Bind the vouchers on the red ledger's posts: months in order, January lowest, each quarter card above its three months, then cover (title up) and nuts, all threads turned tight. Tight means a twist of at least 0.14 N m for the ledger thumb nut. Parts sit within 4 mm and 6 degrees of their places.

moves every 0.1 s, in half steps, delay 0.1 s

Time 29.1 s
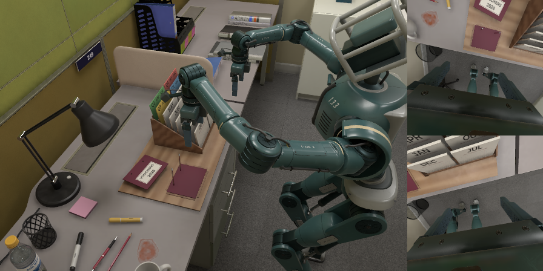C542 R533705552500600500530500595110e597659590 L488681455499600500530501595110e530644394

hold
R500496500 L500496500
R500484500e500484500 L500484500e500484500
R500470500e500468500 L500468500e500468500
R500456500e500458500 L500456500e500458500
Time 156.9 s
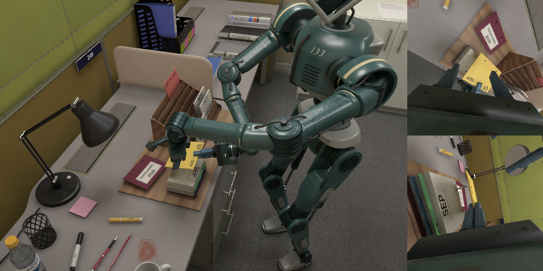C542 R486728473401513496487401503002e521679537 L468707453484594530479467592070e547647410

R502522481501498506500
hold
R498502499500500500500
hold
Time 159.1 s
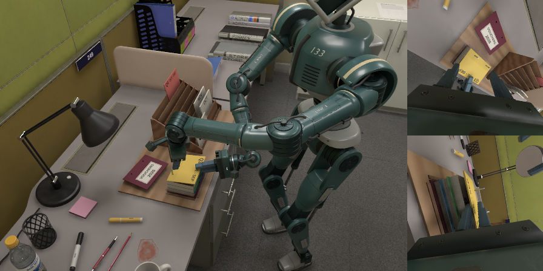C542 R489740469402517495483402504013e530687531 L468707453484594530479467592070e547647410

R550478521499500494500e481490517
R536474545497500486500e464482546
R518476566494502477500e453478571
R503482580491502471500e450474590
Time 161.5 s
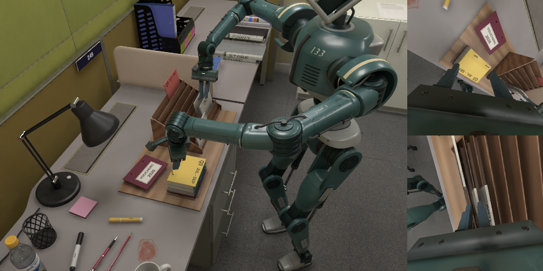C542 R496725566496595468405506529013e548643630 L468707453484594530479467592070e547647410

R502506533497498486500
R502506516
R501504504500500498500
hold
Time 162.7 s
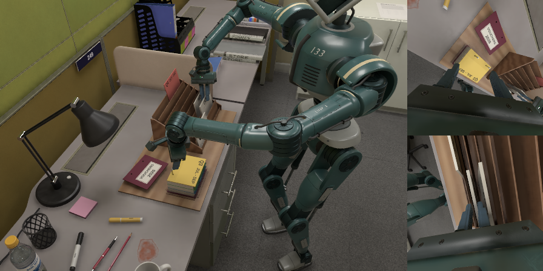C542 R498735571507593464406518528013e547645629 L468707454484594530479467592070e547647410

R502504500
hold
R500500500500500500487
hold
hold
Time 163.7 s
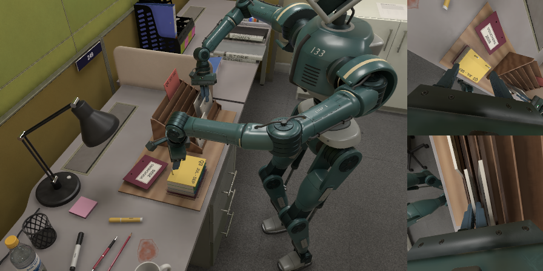C542 R499736571508593464406519528005e546645629 L468707454484594530479467592070e547647410

R492438502501500504500
R494416499503500512500
R499408496508500523500
R503414487509500531500
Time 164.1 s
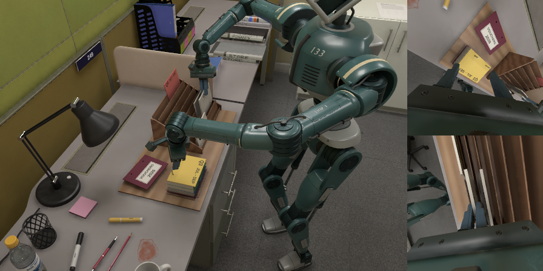C542 R497724571504594465405515529005e550643631 L468707454484594530479467592070e547647410

R503434468510500533500
R500458451510500533500
R498482433510500535500
R499500418511498536500e445502478
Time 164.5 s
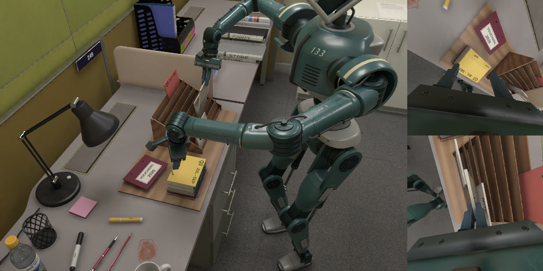C542 R497709565482594473405490529005e557641634 L468707454484594530479467592070e547647410

R497508412510498535500e426502465
R495508411510500535500
R493512411510500535500
R492514409509500537500
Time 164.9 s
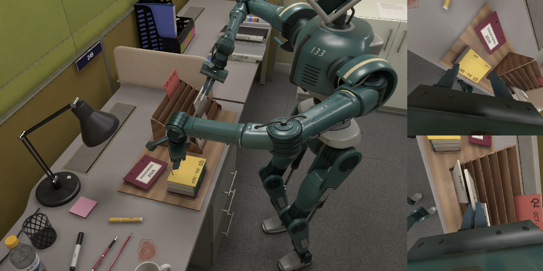C542 R497710547458588480411463526005e542642627 L468707453484594530479467592070e547647410

R492514409509500537500
R491514412511500536500e409542388
R491518410511500536500
R491518410509500537500
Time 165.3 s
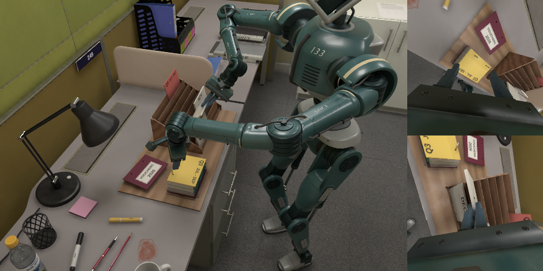C542 R495714528436575487424439522005e522650606 L468707454484594530479467592070e547647410

R491520410508500535500
R489520410510500535500e471550371
R487522413511498536500e484544374
R487522413511498536500
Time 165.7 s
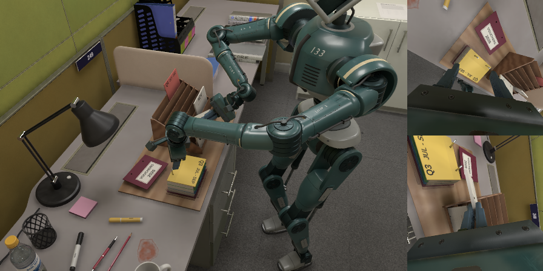C542 R493718509418556492443419517005e512662579 L468707454484594530479467592070e547647410

R487524413510500535500
R485524413510500535500
R481526414510498535500
R482528416512498534500e539534396
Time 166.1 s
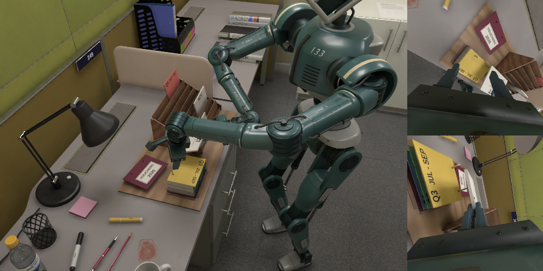C542 R489723490406533495467406510005e514672554 L468707454484594530479467592070e547647410

R483530422511498530500e545532405
R485528431508498525500
R489526453505500513500
R492520475503500505500
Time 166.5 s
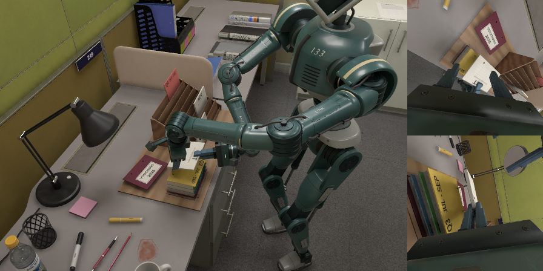C542 R486729473401510496490401502005e523679534 L468707453484594530479467592070e547647410

R496512493
R498506499
R498502500
hold
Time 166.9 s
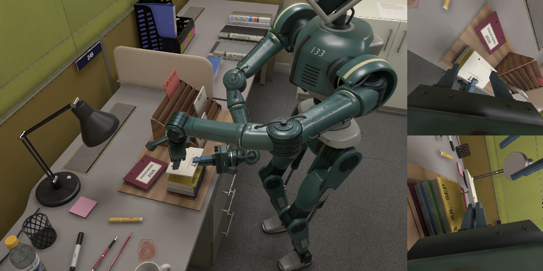C542 R485732470400508496492400501005e527682530 L468707454484594530479467592070e547647410

hold
R500504502
R500508502500500498500
R500512500499500496500
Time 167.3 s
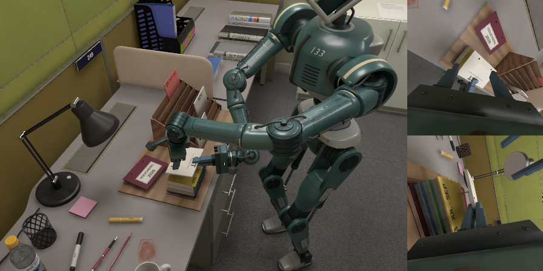C542 R485732470400508496492400501005e527682530 L468707454484594530479467592070e547647410

R498514500499500494500
R500520500496500493500
R500526500496500491500
R500526500498500492500
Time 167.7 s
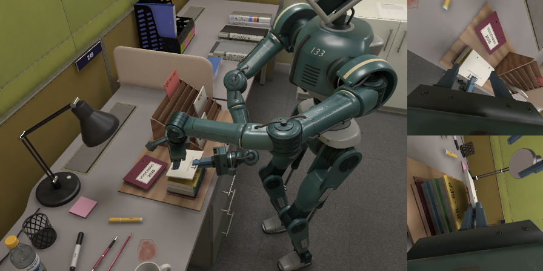C542 R485736470401513496487401503005e527683531 L468707453484594530479467592070e547647410

R498522500498498492510
R500512500499500496508
R500504500500500498500
R502500500
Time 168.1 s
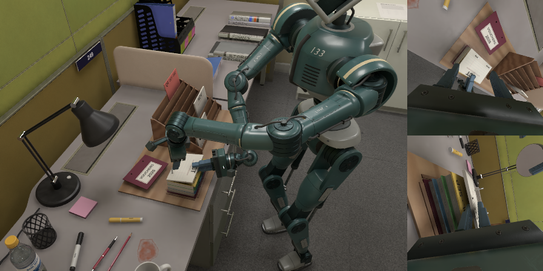C542 R485740470402517496483402504013e528685531 L468707454484594530479467592070e547647410

hold
hold
hold
R514500497
R530496497
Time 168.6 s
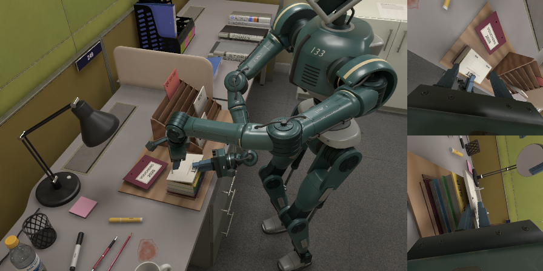C542 R485740470402517495483402504013e528685531 L468707453484594530479467592070e547647410

R547486505500500498500
R548476521499500496500
R534472545497500486500
R514474567492500477500
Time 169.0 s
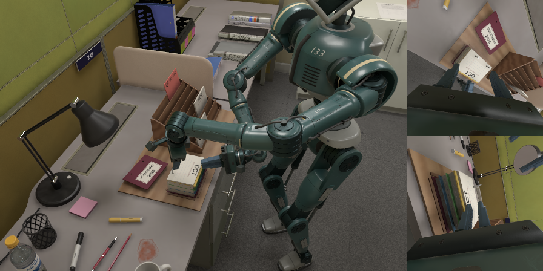C542 R494736472402520495480402505013e527685533 L468707453484594530479467592070e547647410

R499480581491502471500
R494488586490502467500e457466601
R490492587490500465500e464460607
R490492587489500464500e476458613
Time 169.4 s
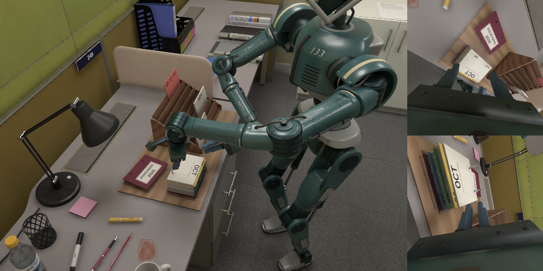C542 R495732490409541493458410511013e517679552 L468707453484594530479467592070e547647410

R490492587489502464500e485454617
R492492586489502464500e496450618
R492490584490500465500
R492490586490500465500
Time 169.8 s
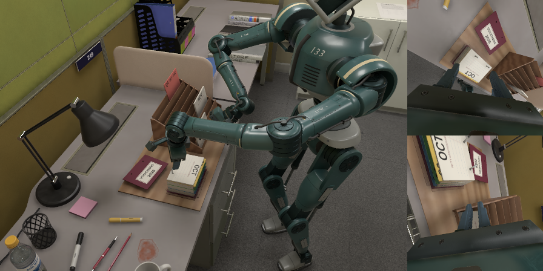C542 R493730508424564489436426518013e514669577 L468707453484594530479467592070e547647410

R494490586489500464500
R494490586489500464500
R494488586489502464500
R496488585491502463500e554440588
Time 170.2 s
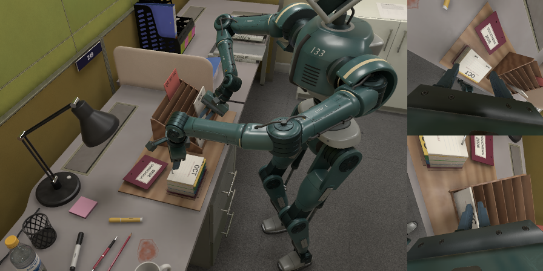C542 R492728527443581483418447524013e521657603 L468707453484594530479467592070e547647410

R495486583490500465500e557442575
R496486585490500465500e564456567
R496486585489500464500
R495486583489500464500
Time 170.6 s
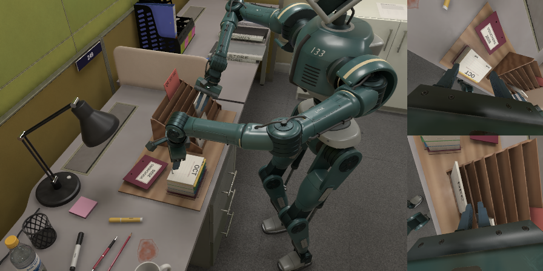C542 R491725545466591477408472527013e534646620 L468707453484594530479467592070e547647410

R497486583489500464500
R498486585489500464500
R498490579490500465500
R499492572490500467500
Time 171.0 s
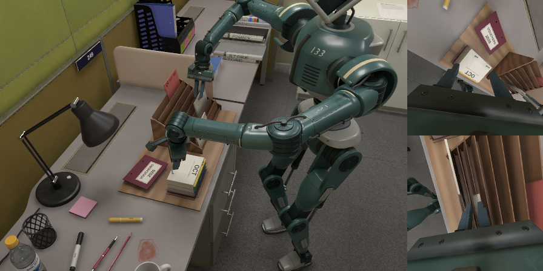C542 R490722563490595469404500529013e545642628 L468707454484594530479467592070e547647410

R501500553494498477500
R500506533497498486500
R500506516499500494500
hold
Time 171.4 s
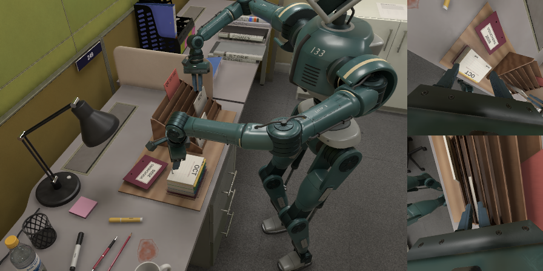C542 R490722574505594465405515528013e546642629 L468707453484594530479467592070e547647410

hold
hold
R503514497
R505528497
R510538498500500498500
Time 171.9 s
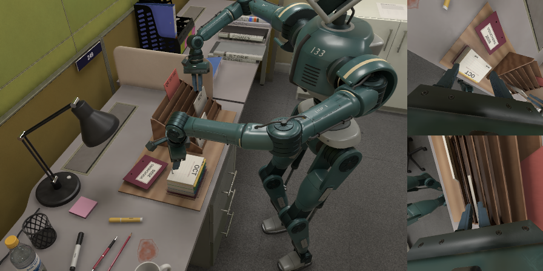C542 R490723574505594465405515529013e546642629 L468707453484594530479467592070e547647410

R510538498499500496500
R508532498499500494500
R506524499
R502512500500500498500
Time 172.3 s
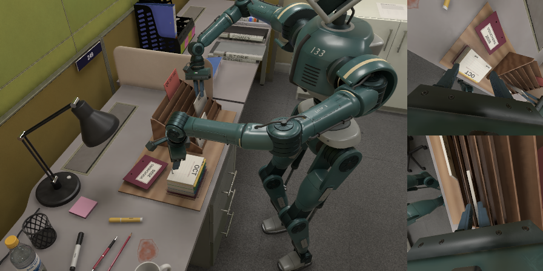C542 R492731573507593465406518528013e544644628 L468707454484594530479467592070e547647410

R502504500500500498500
hold
R500500500500500500487
hold
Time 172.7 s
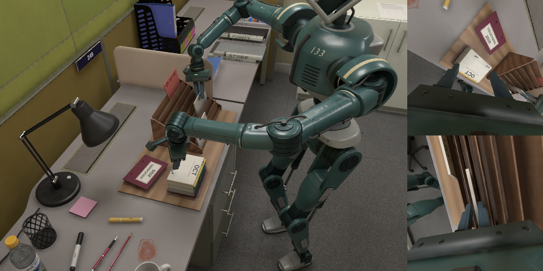C542 R492732573508593464406519528013e543645627 L468707454484594530479467592070e547647410

hold
hold
hold
hold
R496484501
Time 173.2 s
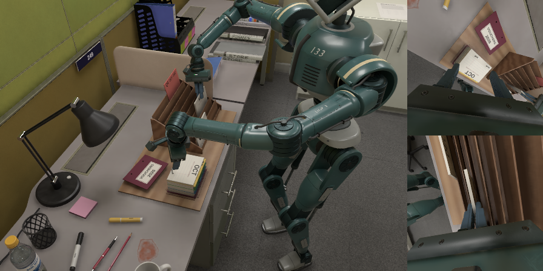C542 R492732573508593464406519528005e543645627 L468707454484594530479467592070e547647410

R496466501
R499446496501500504500
R507434486502500510500
R515442468507500519500
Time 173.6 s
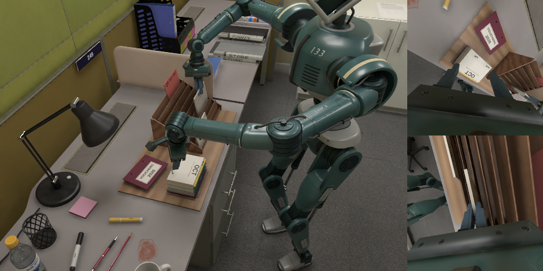C542 R492724573506593465406517529005e545643629 L468707454484594530479467592070e547647410

R521462450509500527500
R515480433509500531500
R506492422510500533500e477496489
R501498418510498535500e456496478
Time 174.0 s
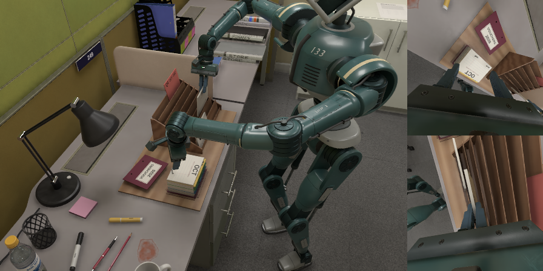C542 R495717561487595471404496529005e550642631 L468707454484594530479467592070e547647410

R499498418511498536500
R499500418511500536500
R498502416509500537500
R496504417509500537500
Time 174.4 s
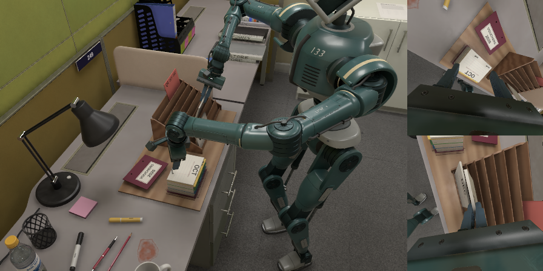C542 R495717543462590479409468526005e538642624 L468707454484594530479467592070e547647410

R494504417511500536500
R494506417511500536500
R493506419509500537500e433542395
R493508419509500537500e442542388
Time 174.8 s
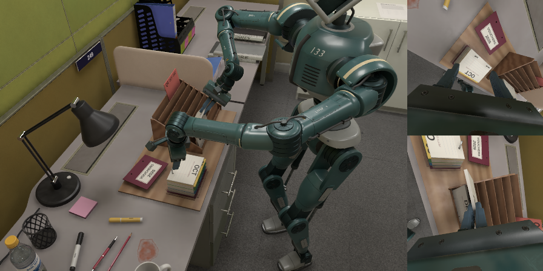C542 R494718525439578485421443522005e522649607 L468707453484594530479467592070e547647410

R493510419511500536500e455548381
R493512419511500536500e469550380
R491514420510500535500e482548383
R489516420510498535500e493542384
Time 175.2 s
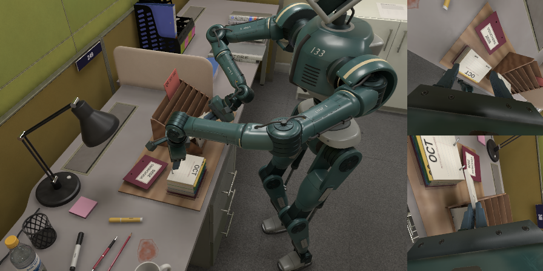C542 R492720508420560491440422517005e512659582 L468707453484594530479467592070e547647410

R487516419511498536500
R487516419511500536500
R485518421511500536500
R485520421511498536500
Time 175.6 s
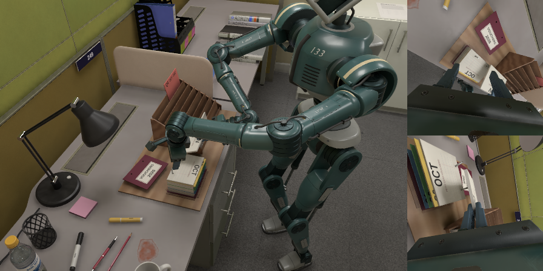C542 R489724491407537495463408510005e512669558 L468707453484594530479467592070e547647410

R486520423510498535500e538532402
R487522429509500531500
R487522437508500525500
R489522455506498515500e542536459
